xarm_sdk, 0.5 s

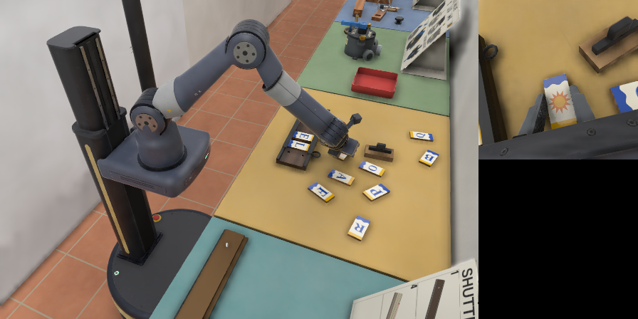R 612 247 16, 17 64 -75, 97 -25 0, 36. Base. Camera 635 -730 795, -28 69 -67, 93 37 -1
arm.set_servo_cartesian([612.4, 246.9, 16.5, -179.9, -41.1, 75.2])
arm.set_gripper_position(280)
base.move(0.0, 0.0, 0.0)

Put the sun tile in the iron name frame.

arm.set_servo_cartesian([588.4, 231.9, 69.1, -187.5, -38.4, 97.0])
arm.set_gripper_position(202)
